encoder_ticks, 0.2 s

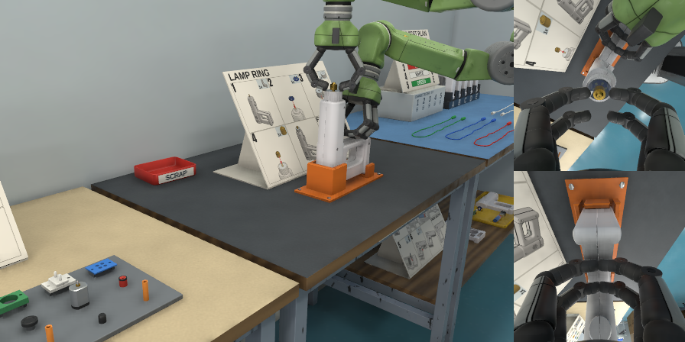R joints -2 -11 40 77 161 115 -2, 514 -101 112, 19 33 -93, -86 51 0, 0, tips 18 -6 129, 18 5 129, -18 6 131, -18 -6 130. L joints -24 15 72 17 47 -130 71, 556 -14 239, 0 0 -100, -100 0 0, 23, tips 19 20 131, 18 -19 131, -18 -19 130, -18 19 130. Torso joints 783. Base. Camera 517 1056 399, 18 -93 -31, -98 -19 1
2022,1924,2504,2925,3875,3352,2028,0,18,-6,129,18,5,129,-18,6,131,-18,-6,130,1775,2222,2866,2236,2586,564,2860,23,19,20,131,18,-19,131,-18,-19,130,-18,19,130,783,0,0,2048

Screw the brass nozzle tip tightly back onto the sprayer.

2024,1926,2499,2926,3878,3350,2027,0,18,0,126,18,-5,124,-18,-6,124,-18,5,124,1770,2202,2887,2237,2589,560,3118,23,19,19,131,18,-19,130,-18,-19,130,-18,18,130,782,0,0,2048
